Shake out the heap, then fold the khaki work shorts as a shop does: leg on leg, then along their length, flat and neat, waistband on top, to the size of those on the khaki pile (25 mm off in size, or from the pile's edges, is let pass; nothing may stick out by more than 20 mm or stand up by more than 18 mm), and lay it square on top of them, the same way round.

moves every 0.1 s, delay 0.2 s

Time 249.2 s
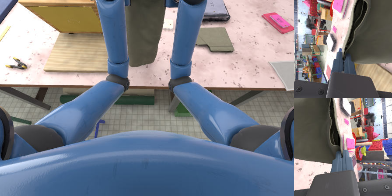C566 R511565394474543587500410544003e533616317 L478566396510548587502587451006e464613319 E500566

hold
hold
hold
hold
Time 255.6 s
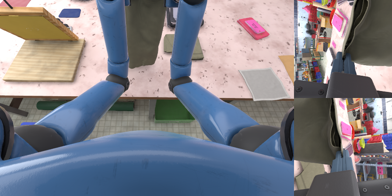C566 R511565394474543587500410544003e536616319 L478566396510548587502587451006e468613320 E500566

B519442500
B517446499
B515451499
B513457500
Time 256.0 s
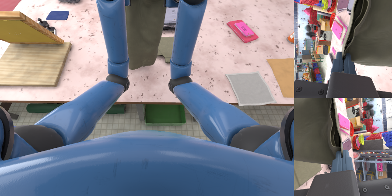C566 R511565394474543587500410544003e535615318 L478566396510548587502587451006e467613319 E500566

B512463500
B510470500
R498499499 B507478500
B505485500
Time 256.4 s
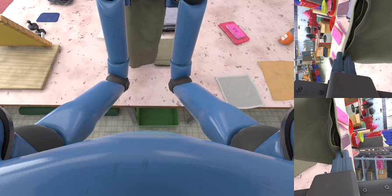C566 R511565394474543587500410544003e533615318 L478566396510548587502587451006e465613319 E500566

B502492500
hold
B500500500
B501498500
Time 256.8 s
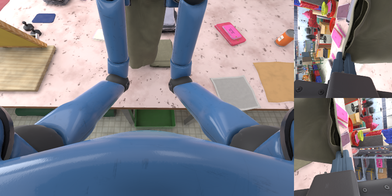C566 R511565394474543587500410544003e532615317 L478566396510548587502587451006e464613318 E500566

B501497500
B502495500
B502494499
B502494500
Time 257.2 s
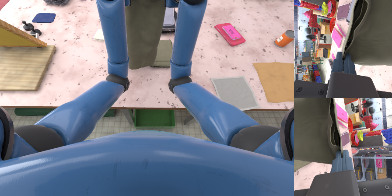C566 R512565394474543587500410544003e533616318 L478566396510548587502587451006e465613319 E500566

B502494500
B502493500
B502492500
B503492500
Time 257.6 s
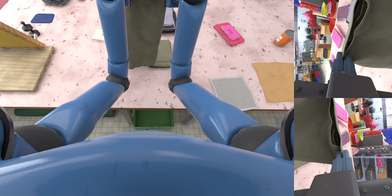C566 R512565394474543587500410544003e533616318 L478566396510548587502587451006e465613319 E500566

B503491500
B503491500
B503490500
B503490500
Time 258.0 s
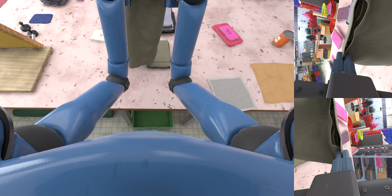C566 R512565394474543587500410544003e533615317 L478566396510548587502587451006e465613319 E500566

B503490500
B503490500
B503490500
B503491500
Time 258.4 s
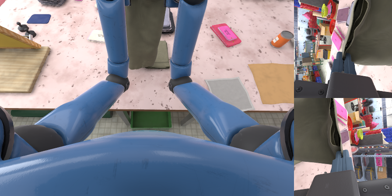C566 R512565394474543587500410544003e533616317 L478566396510548587502587451006e464613319 E500566

B503491500
B503491500
L500499499 B503491500
B503492500
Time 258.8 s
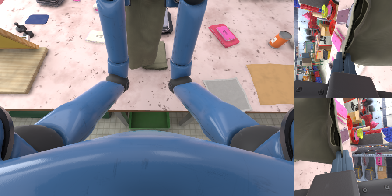C566 R512565394474543587500410544003e533615318 L478566396510548587502587451006e465613319 E500566

B502492500
B502493500
B502494500
B502495500
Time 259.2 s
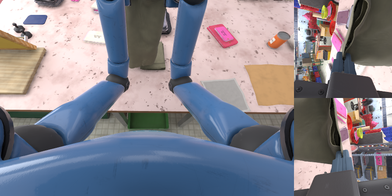C566 R512565394474543587500410544003e533615317 L478566396510548587502587451006e465613319 E500566

B501495500
B501496500
B501497500
hold
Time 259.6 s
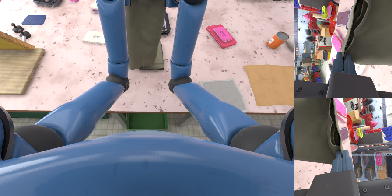C566 R512565394474543587500410544003e533615317 L478566396510548587502587451006e465613319 E500566

hold
hold
B500499500
hold
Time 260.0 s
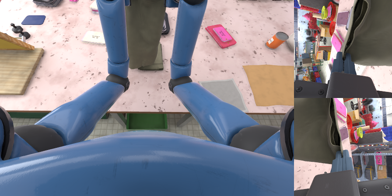C566 R512565394474543587500410544003e532615317 L478566396510548587502587451006e464613319 E500566

B501499500
B501498499
B501497500
B501497500
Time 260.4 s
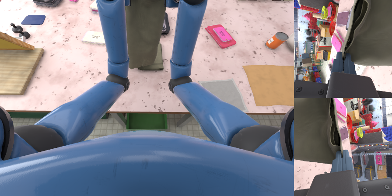C566 R512565394474543587500410544003e533616318 L478566396510548587502587451006e464613319 E500566

B501497500
B501497500
B501497500
B501496500
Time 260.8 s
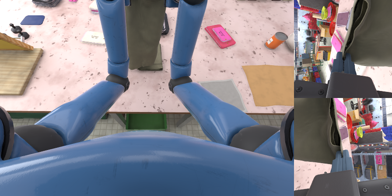C566 R512565394474543587500410544003e533615317 L478566396510548587502587451006e464613319 E500566

B501496500
B502495500
B502495500
B501495500
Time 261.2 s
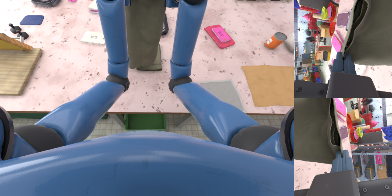C566 R512565394474543587500410544003e533615318 L478566396510548587502587451006e465613319 E500566

B501496500
B502495500
B502495500
B502495500
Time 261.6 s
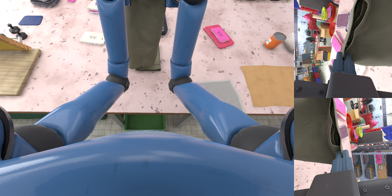C566 R512565394474543587500410544003e533615318 L478566396510548587502587451006e465613319 E500566

B501495500
B501495500
B501495500
B500500500
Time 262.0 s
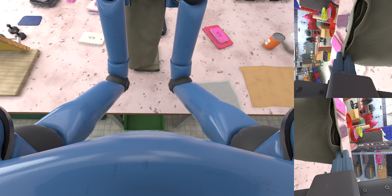C566 R512565394474543587500410544003e533615317 L478566395510548587502587451006e465613318 E500566

hold
hold
hold
hold
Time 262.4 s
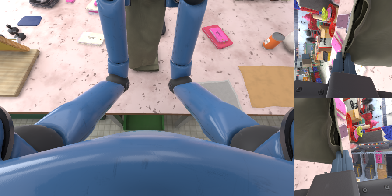C566 R512565394474543587500410544003e532615317 L478566396510548587502587451006e464613319 E500566

hold
hold
hold
hold
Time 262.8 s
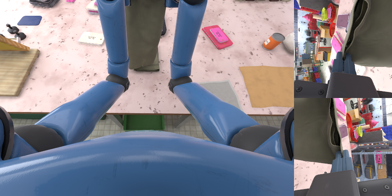C566 R512565394474543587500410544003e532615317 L478566396510548587502587451006e464613319 E500566

hold
hold
hold
hold
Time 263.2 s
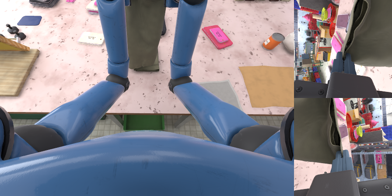C566 R512565394474543587500410544003e533616317 L478566396510548587502587451006e464613319 E500566

hold
hold
hold
hold
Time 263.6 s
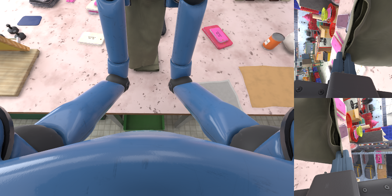C566 R512565394474543587500410544003e533615317 L478566396510548587502587451006e464613319 E500566

B499503500
B498505500
B498505500
B500500500
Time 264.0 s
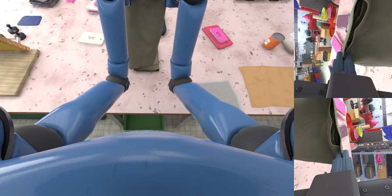C566 R512565394474543587500410544003e532615317 L478566396510548587502587451006e464613319 E500566

hold
hold
hold
hold
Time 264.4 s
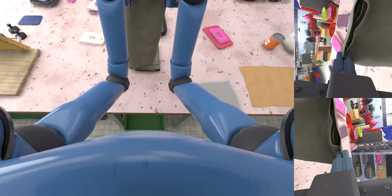C566 R512565394474543587500410544003e533616318 L478566396510548587502587451006e465613319 E500566

hold
hold
hold
hold
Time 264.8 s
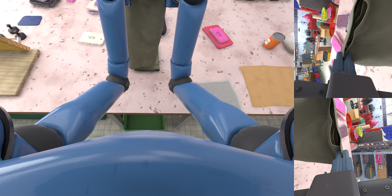C566 R512565394474543587500410544003e533616318 L478566396510548587502587451006e464613319 E500566

hold
hold
hold
hold
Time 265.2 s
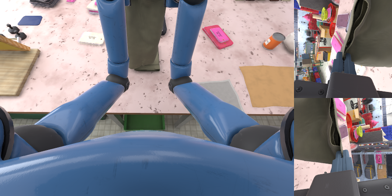C566 R512565394474543587500410544003e532615317 L478566396510548587502587451006e464613319 E500566

hold
hold
hold
hold
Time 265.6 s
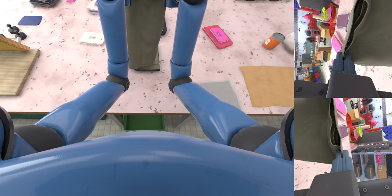C566 R512565394474543587500410544003e533616317 L478566396510548587502587451006e464613319 E500566

hold
hold
hold
hold
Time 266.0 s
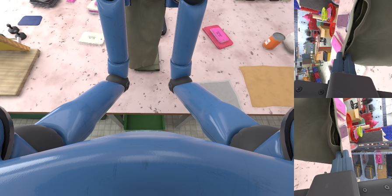C566 R512565394474543587500410544003e533615317 L478566396510548587502587451006e464613319 E500566

hold
hold
hold
hold
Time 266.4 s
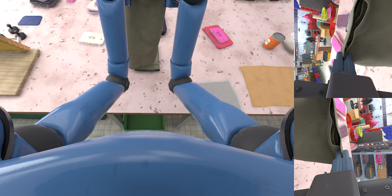C566 R512565394474543587500410544003e533615317 L478566396510548587502587451006e464613319 E500566

hold
hold
hold
hold
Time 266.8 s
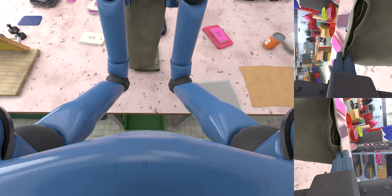C566 R512565394474543587500410544003e533615317 L478566396510548587502587451006e464613319 E500566

hold
hold
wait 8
B495500500
B489500500
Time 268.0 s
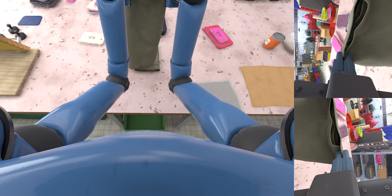C566 R512565394474543587500410544003e533615317 L478566396510548587502587451006e464613319 E500566

B488500500
hold
hold
hold
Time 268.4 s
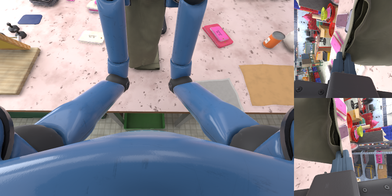C566 R512565394474542587500410544003e533616318 L478566396510548587502587452006e464613319 E500566

hold
hold
hold
hold
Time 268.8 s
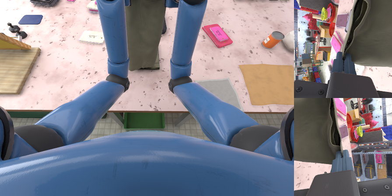C566 R512566394474543587500410544003e533615316 L478567395510549587502587451006e464613318 E500566

hold
hold
hold
hold
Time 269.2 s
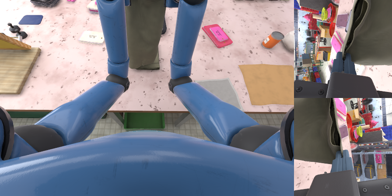C566 R512565394474542587500410544003e533616318 L478566396510548587502587452006e464613319 E500566

hold
hold
hold
hold
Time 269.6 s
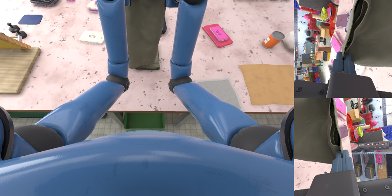C566 R512565394474543587500410544003e533615317 L478566396510548587502587451006e464613319 E500566

hold
hold
hold
hold
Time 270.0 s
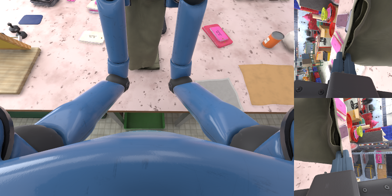C566 R512565394474543587500410544003e533615317 L478566396510548587502587451006e464613319 E500566

hold
hold
hold
hold
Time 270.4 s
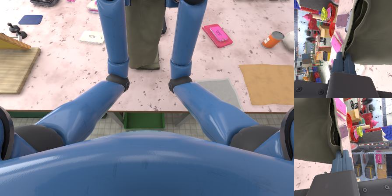C566 R512565394474543587500410544003e533616317 L478566396510548587502587451006e464613319 E500566

hold
hold
hold
hold
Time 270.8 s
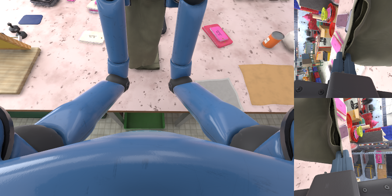C566 R512565394474543587500410544003e533615317 L478566396510548587502587451006e464613319 E500566

hold
hold
hold
hold
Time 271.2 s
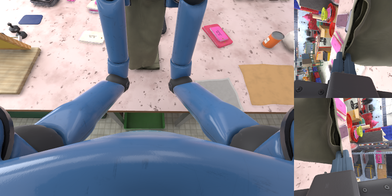C566 R512565394474543587500410544003e533615317 L478566396510548587502587451006e464613319 E500566

hold
hold
hold
hold
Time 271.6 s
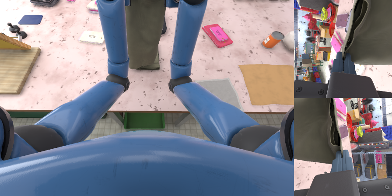C566 R512565394474543587500410544003e533615317 L478566396510548587502587451006e464613319 E500566

hold
hold
hold
hold
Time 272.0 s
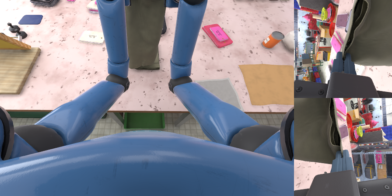C566 R512565394474543587500410544003e533615317 L478566396510548587502587451006e464613319 E500566

hold
hold
hold
hold
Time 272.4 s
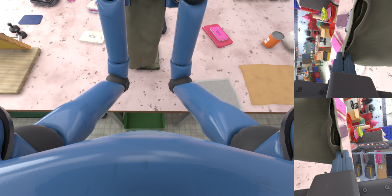C566 R512565394474543587500410544003e533615317 L478566396510548587502587451006e464613319 E500566

hold
hold
hold
hold
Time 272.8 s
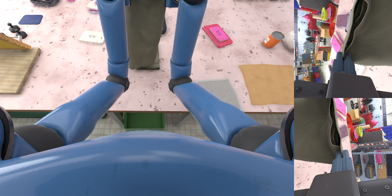C566 R512565394474543587500410544003e533615317 L478566396510548587502587451006e464613319 E500566

hold
hold
hold
hold
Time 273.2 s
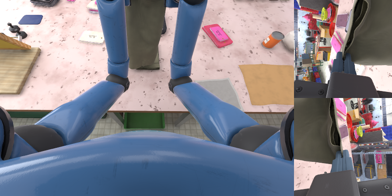C566 R512565394474543587500410544003e533615317 L478566396510548587502587451006e464613319 E500566

hold
hold
hold
hold
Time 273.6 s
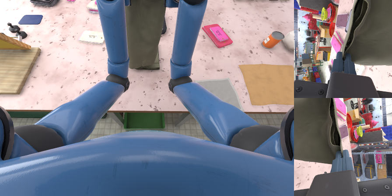C566 R512565394474543587500410544003e533615317 L478566396510548587502587451006e464613319 E500566

hold
hold
hold
hold
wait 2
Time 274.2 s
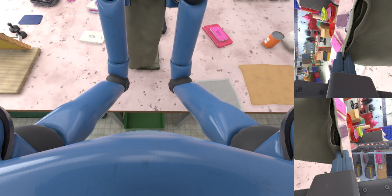C566 R512565394474543587500410544003e533615317 L478566396510548587502587451006e464613319 E500566

R501501501 L501501501
R502504503 L502504503
R503506506 L504506506500501500500
R504508508500501500500 L505508509
R505510510 L504510511500501500500
R505512512500501500500 L504511512
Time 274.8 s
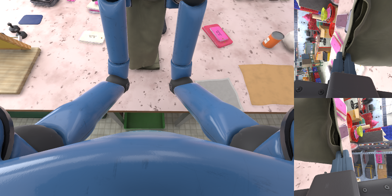C566 R513567396475543587500410544003e534617317 L480569398510548587501587451006e464614318 E500566

R504512513 L504511513
R503511514499500500500 L504511513
R503511514 L503511514499500500500
R503511514 L502511514
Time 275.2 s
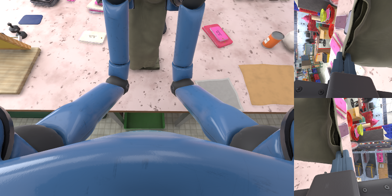C566 R515573402475543587500410544003e536619315 L482574404511548587501587451006e464616317 E500566

R502511514499500500500 L502511514499500500500
R501511514 L501511514
R501510514 L500510514499500500500
R500511514499500500500 L500511514
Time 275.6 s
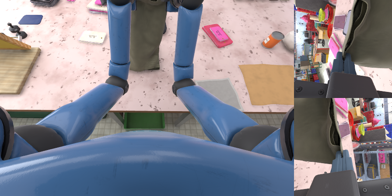C566 R516578409475544586500411546003e537619315 L483579410511550586501587450006e463616317 E500566

R500511515 L500510514
R500511515 L500511514
R500510514 L500511514499500500500
R500510514499500500500 L500511513
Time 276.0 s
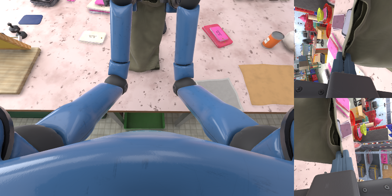C566 R516583416475545586500412547003e538619316 L483584417511550586501586449006e462616317 E500566

R500511514 L500510513499499500500
R500511514499499500500 L499511514
R500511514 L499511514
R499511514 L499511513
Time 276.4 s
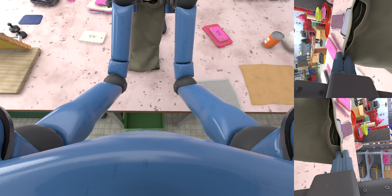C566 R516588422475546585500412548003e539618317 L483590423510552585501585448006e461615318 E500566

R499510512 L499509512499500500500
R499508510 L499507510
R499506508 L499505507
R500504505499500500500 L500504504
